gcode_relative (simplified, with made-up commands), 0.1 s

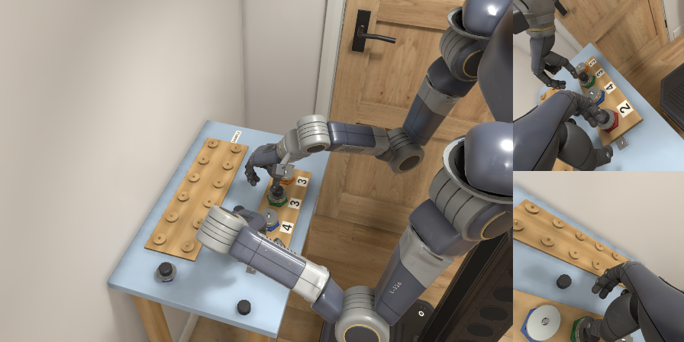R 474 -36 93, -1 -1 -100, 97 -24 0, 36, tips 15 21 125, 23 72 126, 6 72 125, -10 40 66, -21 39 59. L 440 163 94, 0 0 -100, 7 100 0, 36, tips 15 -21 124, 24 -72 125, 6 -73 125, -10 -40 66, -21 -39 59. Base. Camera 257 710 935, 21 -67 -72, -95 -30 0

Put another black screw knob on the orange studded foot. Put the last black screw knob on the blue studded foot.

T1 G91 G1 X4.0 Y3.3 Z-3.2 A0.0 B-0.4 C2.9 S35.9
T2 G91 G1 X-0.6 Y7.4 Z-0.4 A0.0 B0.1 C4.2 S36.3
